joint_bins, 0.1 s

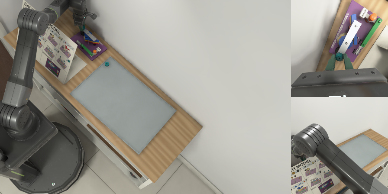R joints -27 65 48 0 67 87, 699 252 936, 0 0 -100, -87 -49 0, 26. Torso joints 539. Base. Camera 96 -619 2376, 35 18 -92, 67 -73 11

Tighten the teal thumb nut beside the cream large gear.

128 128 129 128 127 166 0 128 128 128 128
